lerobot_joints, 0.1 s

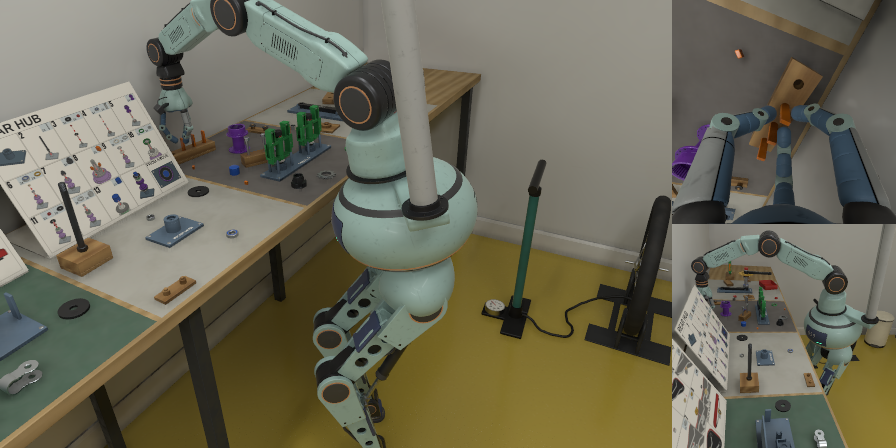R joints 41 53 58 7 62 3, 477 -432 868, 0 0 -100, 68 -73 0, 21, tips 0 -19 147, 16 9 147, -16 10 146. Torso joints 250. Base. Camera 109 1106 1428, -4 -86 -50, -100 7 -4
{"j1.pos": 41.0, "j2.pos": 53.2, "j3.pos": 57.7, "j4.pos": 6.8, "j5.pos": 62.4, "j6.pos": 3.1, "grip.pos": 15, "thumb_x.pos": 0.0, "thumb_y.pos": -18.6, "thumb_z.pos": 146.5, "index_x.pos": 16.2, "index_y.pos": 9.2, "index_z.pos": 146.7, "middle_x.pos": -16.2, "middle_y.pos": 9.5, "middle_z.pos": 146.4, "t1.pos": 249.6, "forward.pos": 0.0, "left.pos": 0.0, "turn_left.pos": 0.0}

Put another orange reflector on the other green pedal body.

{"j1.pos": 41.0, "j2.pos": 53.1, "j3.pos": 57.7, "j4.pos": 6.8, "j5.pos": 62.4, "j6.pos": 3.1, "grip.pos": 8, "thumb_x.pos": 0.0, "thumb_y.pos": -13.6, "thumb_z.pos": 146.5, "index_x.pos": 11.2, "index_y.pos": 6.2, "index_z.pos": 146.7, "middle_x.pos": -12.2, "middle_y.pos": 7.5, "middle_z.pos": 146.4, "t1.pos": 249.6, "forward.pos": 0.0, "left.pos": 0.0, "turn_left.pos": 0.0}
